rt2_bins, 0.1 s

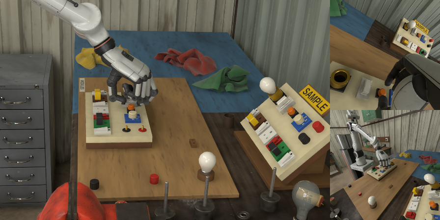R 585 -120 74, -1 1 -100, 87 -49 -1, 15, tips 25 40 155, 24 92 157, 9 61 105, -14 57 94, -30 56 85. Base. Camera 56 -1556 755, 37 83 -41, 92 -38 6

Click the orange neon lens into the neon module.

0 128 128 128 128 128 128 226 128 128 128 128 128 128 128 128 128 128 128 128 128 128 128 128 128 128
